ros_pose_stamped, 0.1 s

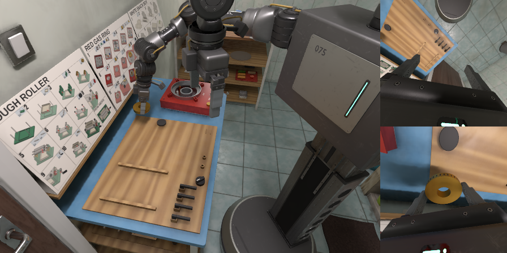R 560 -552 112, 20 -2 -98, 12 99 0, 83. L 455 -47 487, 0 0 -100, 0 100 0, 110. Base. Camera 621 331 779, -24 -69 -69, -94 33 0
right_pose: {position: {x: 0.5604, y: -0.5524, z: 0.1122}, orientation: {x: 0.060, y: 0.993, z: -0.006, w: 0.103}}
right_gripper: {position: 0.0829}
left_pose: {position: {x: 0.4551, y: -0.0471, z: 0.4867}, orientation: {x: 0.000, y: -1.000, z: 0.000, w: 0.001}}
left_gripper: {position: 0.1100}
base: {forward: 0.0000, left: 0.0000, turn_left: 0.000}

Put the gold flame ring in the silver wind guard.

right_pose: {position: {x: 0.5367, y: -0.5634, z: 0.1308}, orientation: {x: 0.060, y: 0.993, z: -0.005, w: 0.103}}
right_gripper: {position: 0.0730}
left_pose: {position: {x: 0.4546, y: -0.0475, z: 0.4868}, orientation: {x: 0.000, y: -1.000, z: 0.000, w: 0.000}}
base: {forward: 0.0000, left: -0.0001, turn_left: 0.000}
